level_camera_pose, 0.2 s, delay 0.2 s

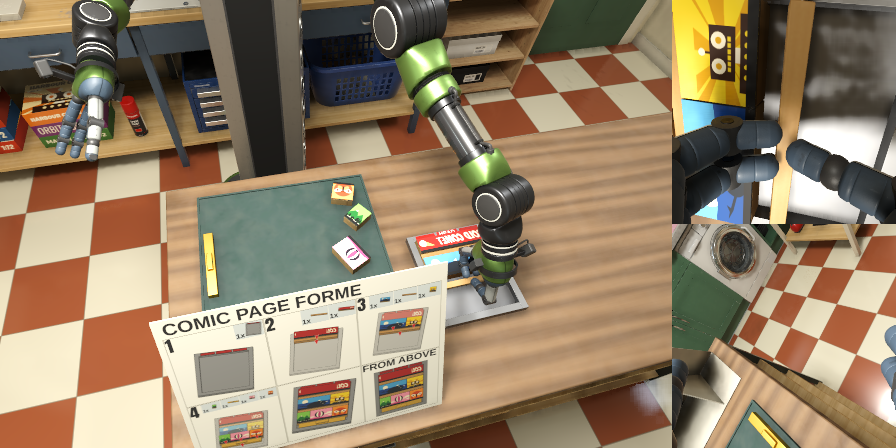R -419 537 504, -20 56 -81, -68 51 52, 126, tips 0 -75 146, 12 74 147, -12 74 147. L 313 766 387, 0 98 18, 24 17 -96, 3, tips 0 10 129, 12 -10 131, -12 -10 131. Base. Camera 794, 3 83 56, 100 -4 0
R395634376480556419432551552126t500500500i500500500m500500500 L578691347500598518524517404003t500500500i500500500m500500500 B500500500

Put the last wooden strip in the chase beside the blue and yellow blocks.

L579694347494598517523517404000t500490493i500507496m500507496
